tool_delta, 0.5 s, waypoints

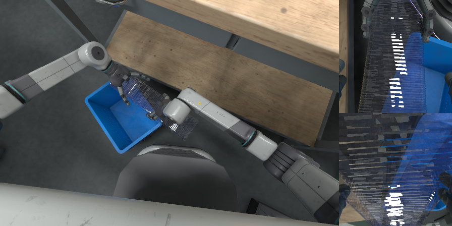R -101 746 147, -43 86 27, -58 -4 -81, 117, tips 0 -70 147, 12 65 147, -12 64 147. L -188 679 209, 47 82 -33, -58 0 -81, 126, tips 0 75 145, 12 -74 147, -12 -74 147. Camera 1096, -5 99 15, 100 5 0

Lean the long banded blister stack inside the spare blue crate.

R500500499500500500485t500522505i500479504m500473503 L499500528500499500500i500500500
